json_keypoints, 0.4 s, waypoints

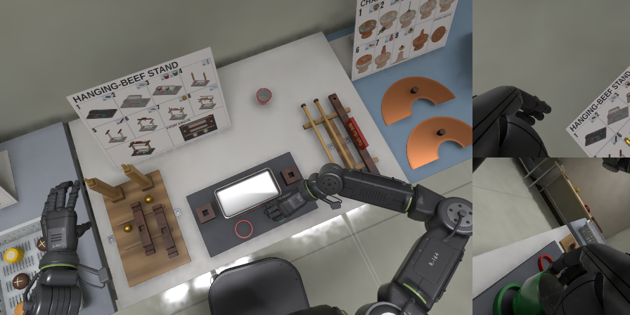R 380 -118 67, 10 27 -96, -40 89 21, 49, tips 14 11 107, 22 72 106, 2 72 105, -10 84 102, -23 83 89. L 469 340 369, 60 -6 -80, -80 7 -60, 81, tips 13 10 103, 18 -89 104, 3 -89 105, -11 -90 102, -24 -88 86. Base. Camera 295 45 1047, 27 -7 -96, -25 -97 0
{"right": {"points": [367.4, -150.7, 181.7, 393.6, -148.9, 59.7, 366.0, -87.8, 73.9], "thumb": [14.1, 11.3, 106.6], "index": [21.8, 72.4, 106.4], "middle": [2.2, 72.4, 104.8], "ring": [-10.4, 83.5, 102.3], "little": [-23.5, 82.8, 88.5]}, "left": {"points": [397.8, 346.6, 465.0, 429.2, 343.3, 338.8, 509.5, 336.4, 399.0], "thumb": [12.7, 10.3, 103.3], "index": [17.7, -89.0, 104.3], "middle": [3.3, -89.5, 105.3], "ring": [-10.5, -90.1, 102.1], "little": [-23.6, -87.9, 85.7]}, "base": [0.0, 0.0, 0.000]}

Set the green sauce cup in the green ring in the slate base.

{"right": {"points": [365.7, -151.4, 178.6, 389.0, -142.9, 58.2, 366.9, -95.1, 69.3], "thumb": [14.3, 25.9, 105.3], "index": [21.3, 65.2, 106.5], "middle": [2.4, 65.7, 104.0], "ring": [-10.4, 83.3, 102.3], "little": [-23.2, 82.5, 88.2]}, "left": {"points": [397.8, 346.7, 464.9, 429.4, 343.3, 338.7, 509.6, 336.5, 399.1]}, "base": [0.2, -0.1, 0.000]}
